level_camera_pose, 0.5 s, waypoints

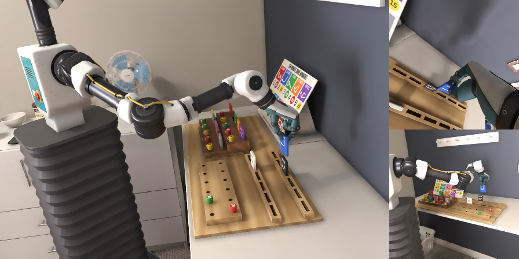R 232 491 1010, 0 100 0, 100 0 7, 3, tips 15 36 124, 25 53 126, 7 55 125, -10 40 60, -21 40 54. Base. Camera 1574, -5 39 92, 99 12 0
R558623503500600500600500507003t500500500i500500500m500500500r500500500l500500500 B500500500

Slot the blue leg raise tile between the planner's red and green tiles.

R550617533500600500600500507000t501511496i498493498m499494497r500501497l500501498
